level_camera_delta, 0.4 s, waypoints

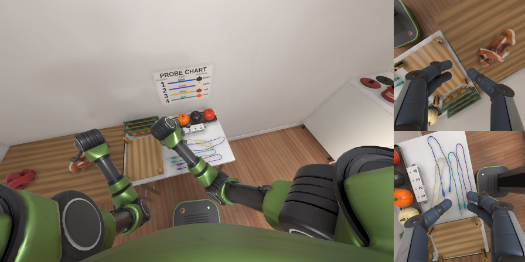R -76 648 367, 29 96 4, 10 1 -100, 26, tips 0 -22 145, 12 21 147, -12 21 147. L -527 658 268, -20 98 -2, -92 -18 36, 26, tips 0 22 145, 12 -21 147, -12 -21 147. Base. Camera 1837, 0 84 54, 100 0 0

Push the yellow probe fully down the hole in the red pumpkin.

R501500501500500500501t500500500i500500500m500500500 L500500501500500500500t500500501i500500500m500500500 B593438548
